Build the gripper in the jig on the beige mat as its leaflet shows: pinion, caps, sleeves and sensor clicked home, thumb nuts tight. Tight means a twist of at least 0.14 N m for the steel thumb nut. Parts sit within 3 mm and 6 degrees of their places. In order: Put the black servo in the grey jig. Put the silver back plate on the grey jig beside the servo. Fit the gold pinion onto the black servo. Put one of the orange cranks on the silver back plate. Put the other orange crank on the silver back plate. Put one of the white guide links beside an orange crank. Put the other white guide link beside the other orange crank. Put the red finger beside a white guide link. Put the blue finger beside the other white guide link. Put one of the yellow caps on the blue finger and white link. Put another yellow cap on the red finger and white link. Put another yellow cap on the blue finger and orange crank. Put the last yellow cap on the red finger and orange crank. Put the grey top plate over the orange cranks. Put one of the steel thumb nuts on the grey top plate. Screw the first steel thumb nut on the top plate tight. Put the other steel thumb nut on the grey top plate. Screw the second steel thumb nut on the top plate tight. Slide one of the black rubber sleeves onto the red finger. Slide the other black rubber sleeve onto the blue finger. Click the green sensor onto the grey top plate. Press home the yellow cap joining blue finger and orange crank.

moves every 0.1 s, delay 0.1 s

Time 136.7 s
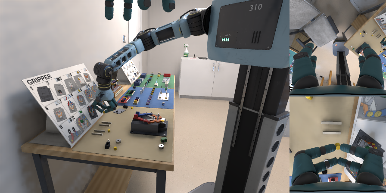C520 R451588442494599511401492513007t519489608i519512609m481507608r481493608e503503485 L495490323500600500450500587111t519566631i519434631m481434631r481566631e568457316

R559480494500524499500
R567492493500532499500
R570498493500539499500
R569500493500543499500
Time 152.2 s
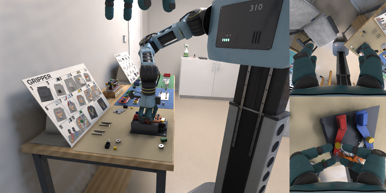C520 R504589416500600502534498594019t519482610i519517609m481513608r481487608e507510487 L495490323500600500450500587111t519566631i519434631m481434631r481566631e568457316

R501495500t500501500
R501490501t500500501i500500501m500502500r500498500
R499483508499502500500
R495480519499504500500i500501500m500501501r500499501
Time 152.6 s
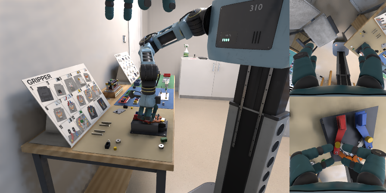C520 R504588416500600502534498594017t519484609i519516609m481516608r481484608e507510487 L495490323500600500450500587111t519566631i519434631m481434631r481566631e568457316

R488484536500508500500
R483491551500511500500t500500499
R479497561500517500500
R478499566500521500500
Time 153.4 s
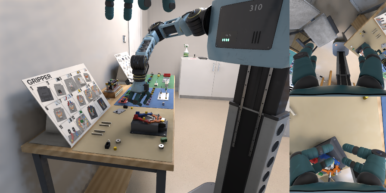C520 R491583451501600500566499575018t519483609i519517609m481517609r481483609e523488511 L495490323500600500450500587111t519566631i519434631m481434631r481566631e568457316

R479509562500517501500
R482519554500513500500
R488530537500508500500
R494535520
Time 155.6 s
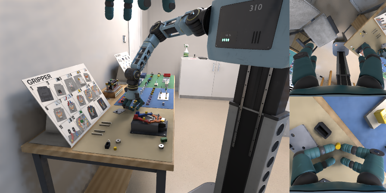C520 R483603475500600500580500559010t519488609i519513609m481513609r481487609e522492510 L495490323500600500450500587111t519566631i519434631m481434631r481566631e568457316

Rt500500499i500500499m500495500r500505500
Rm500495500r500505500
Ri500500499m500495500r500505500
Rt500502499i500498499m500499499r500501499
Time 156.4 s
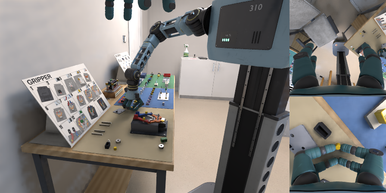C520 R483604475500600500580500559008t519489609i519513609m481507608r481493608e522492510 L495490323500600500450500587111t519566631i519434631m481434631r481566631e568457316

hold
R502494499
R502487499
R502473499
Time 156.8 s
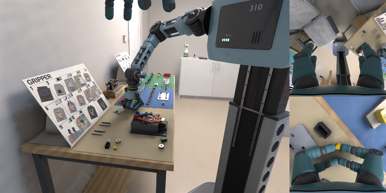C520 R483602475500600500580500559008t519489609i519512609m481507608r481493608e523491510 L495490323500600500450500587111t519566631i519434631m481434631r481566631e568457316

R503461497500498500500
R511454487500490500500
R521456474501479500500
R531469460500466500500
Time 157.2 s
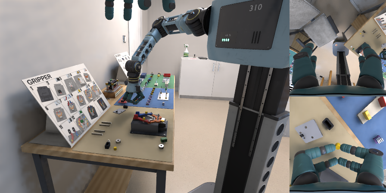C520 R486589471500600500574500567008t519488609i519512609m481507608r481493608e527484514 L495490323500600500450500587111t519566631i519434631m481434631r481566631e568457316

R537484451500456499500
R539495448500447499500
R538499449500442499500
R538499450500444500500
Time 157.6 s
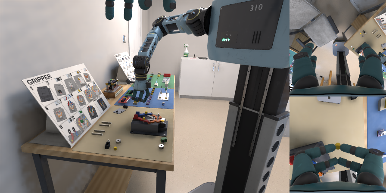C520 R497585457500600501535499594008t519488609i519512609m481507608r481493608e526485513 L495490323500600500450500587111t519566631i519434631m481434631r481566631e568457316

R538499451500450500500
R536500455500460500500e481526482
R530502462500470499500
R520505474500481500500
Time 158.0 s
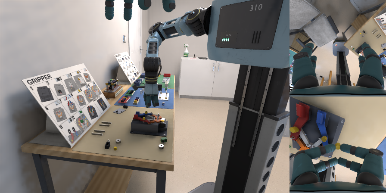C520 R510585439500600501475499597008t519488609i519512609m481507608r481493608e519495507 L495490323500600500450500587111t519566631i519434631m481434631r481566631e568457316

R512508485500489499500
R506507494
hold
hold
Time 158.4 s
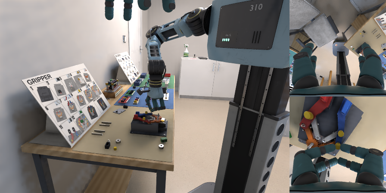C520 R513587436501600501465499594008t519488609i519512609m481507608r481493608e517499504 L495490323500600500450500587111t519566631i519434631m481434631r481566631e568457316

hold
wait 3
R500500500500500501500
R500501500
R500502500501500501500
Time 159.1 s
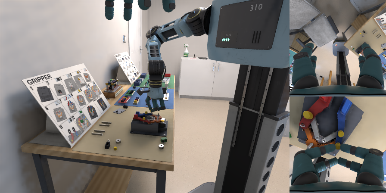C520 R512587436500600501465500594008t519488609i519512609m481507608r481493608e517499504 L495490323500600500450500587111t519566631i519434631m481434631r481566631e568457316

R501503500
R501503500
R502503500
R502502500
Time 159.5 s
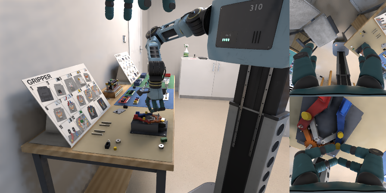C520 R512588436500600502466498594008t519489609i519512609m481507608r481493608e516499503 L495490323500600500450500587111t519566631i519434631m481434631r481566631e568457316

hold
hold
R501499500
R501497500
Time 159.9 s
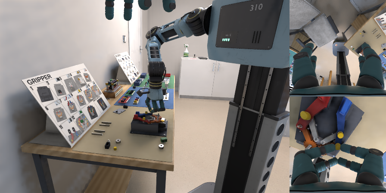C520 R512589436500600501466498594008t519489609i519512608m481507608r481493608e516499503 L495490323500600500450500587111t519566631i519434631m481434631r481566631e568457316

R501495500
R502495500
hold
hold
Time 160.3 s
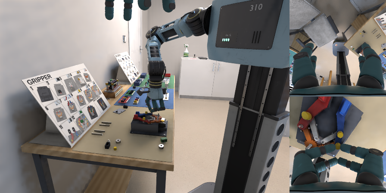C520 R512588436500600501465499594008t519488609i519512609m481507608r481493608e517499504 L495490323500600500450500587111t519566631i519434631m481434631r481566631e568457316

R501498499
hold
hold
hold
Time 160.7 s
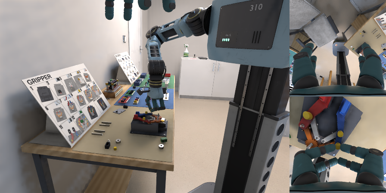C520 R512587436500600501465499594008t519488609i519512609m481507608r481493608e517499504 L495490323500600500450500587111t519566631i519434631m481434631r481566631e568457316

R501500500
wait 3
R502501500
R502502500500500501500
R502503500
R501503500
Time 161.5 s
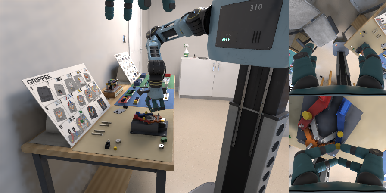C520 R512588436499600501466498594008t519488609i519512609m481507608r481493608e517499504 L495490323500600500450500587111t519566631i519434631m481434631r481566631e568457316

R501503500
R501503500
hold
hold
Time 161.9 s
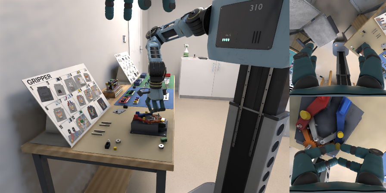C520 R512589436499600502466498594008t519488609i519512609m481507608r481493608e516500504 L495490323500600500450500587111t519566631i519434631m481434631r481566631e568457316

hold
R501501500
R501502500
R501503500
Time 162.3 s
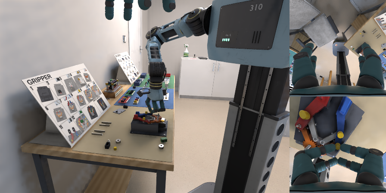C520 R512589436499600501465498594008t519488609i519512609m481507608r481493608e516500503 L495490323500600500450500587111t519566631i519434631m481434631r481566631e568457316

R501503499
R501503499
R501502500
R501499500
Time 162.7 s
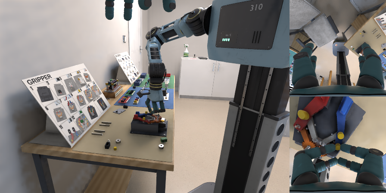C520 R512590436499600501465498594008t519489609i519512609m481507608r481493608e516500503 L495490323500600500450500587111t519566631i519434631m481434631r481566631e568457316

R501496500
R501496500
hold
hold
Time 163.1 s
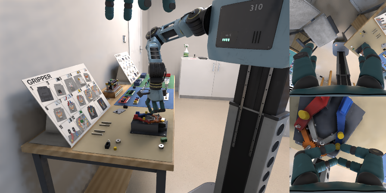C520 R512590436499600501465498594008t519488609i519512609m481507608r481493608e516500503 L495490323500600500450500587111t519566631i519434631m481434631r481566631e568457316

hold
hold
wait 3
R501500500500500501500i500498500m500499499r500501499
Rt500501500i500499500
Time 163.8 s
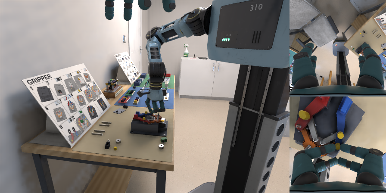C520 R512590436499600501465498594008t519488609i519512609m481507608r481493608e516500503 L495490323500600500450500587111t519566631i519434631m481434631r481566631e568457316

R501499500t500499500i500501500m500501500r500499500
Rt500497500i500503499m500504500r500496500
Rt500495500i500505499m500506500r500494500
hold
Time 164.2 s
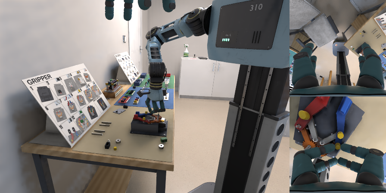C520 R512590436498600501465498594012t519486609i519514609m481509608r481491608e516500503 L495490323500600500450500587111t519566631i519434631m481434631r481566631e568457316

Rt500498500i500501500m500506500r500494500
hold
R502499499m500503501r500497501
R502495499
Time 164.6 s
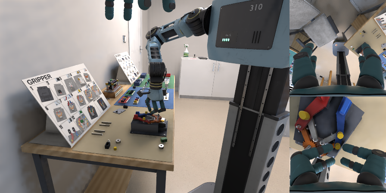C520 R512589436498600501465498594017t519483609i519517609m481515608r481485608e516500503 L495490323500600500450500587111t519566631i519434631m481434631r481566631e568457316

R501490498m500502501r500498501
R496485493500503500500i500501500
R491484484500507499500m500501500r500499500
R482487470500514499500
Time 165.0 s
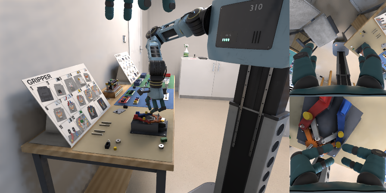C520 R511586435498600501467498594017t519483609i519517609m481516609r481483609e516499503 L495490323500600500450500587111t519566631i519434631m481434631r481566631e568457316

R475493458500520498500
R469497449500528497500
R467498446500534496500e476524453
R466498445499540496500e479521451
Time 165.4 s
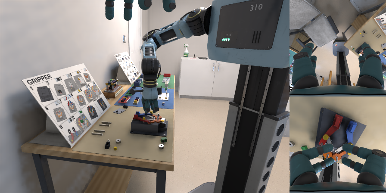C520 R504584423501600502486499599018t519483609i519517609m481517609r481483609e511505495 L495490323500600500450500587111t519566631i519434631m481434631r481566631e568457316

R466498445498543496500e482518451
R466498445497545496500
R467499445497544496500
R466499444496541497500
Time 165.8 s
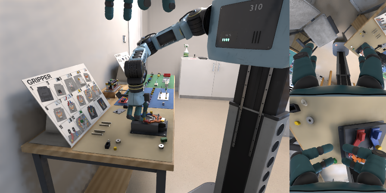C520 R492584405508600499534499594018t519483609i519517609m481517609r481483609e504512478 L495490323500600500450500587111t519566631i519434631m481434631r481566631e568457316

R466501444497536498500
R467507447497530500500
R471515453497524500500
R481525468498515501500
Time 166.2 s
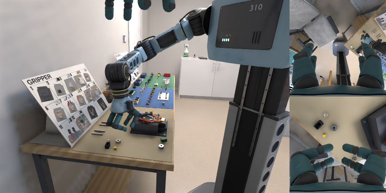C520 R479585383510599492574498567018t519483609i519517609m481517609r481483609e502517456 L495490323500600500450500587111t519566631i519434631m481434631r481566631e568457316

R490531484498508502500
R497529496499503502500
R499522501
R500513502
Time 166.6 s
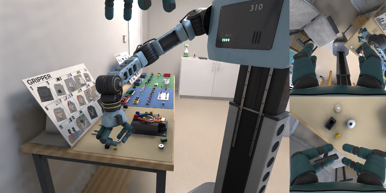C520 R475595377509599489581499559018t519483609i519517609m481517609r481483609e504520449 L495490323500600500450500587111t519566631i519434631m481434631r481566631e568457316

hold
hold
R501499500
hold
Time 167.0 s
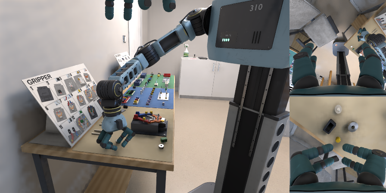C520 R475597377508599489580500559018t519483609i519517609m481517609r481483609e504521449 L495490323500600500450500587111t519566631i519434631m481434631r481566631e568457316

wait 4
R501499501
hold
hold
R501503501
R501506501
R501510502
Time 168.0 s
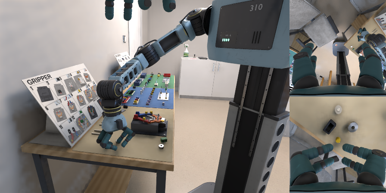C520 R475598377508599489581500559018t519483609i519517609m481517609r481483609e504521449 L495490323500600500450500587111t519566631i519434631m481434631r481566631e568457316

R501512502
R501511501
R501509500t500505500i500495500m500495500r500505500
R501506500
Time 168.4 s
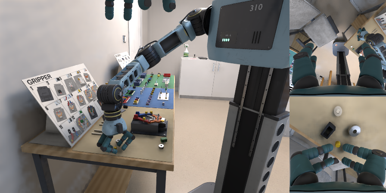C520 R475601378508599489580500559018t519484609i519517609m481517609r481483609e505522448 L495490323500600500450500587111t519566631i519434631m481434631r481566631e568457316

R501504501t500505500i500495500m500495500r500505500
Rt500505500i500495500m500495500r500505500
Rt500500499i500501500m500495500r500505500
Ri500501500m500495500r500505500
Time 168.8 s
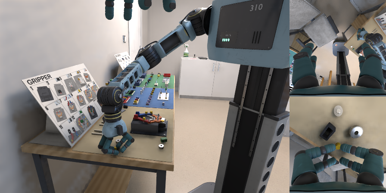C520 R475603378508599489580500559008t519489610i519513609m481510609r481490609e505522447 L495490323500600500450500587111t519566631i519434631m481434631r481566631e568457316

Rm500495500r500505500
Rt500502500i500498499m500499499r500501499
Rt500503499i500496498m500498498r500502498
hold
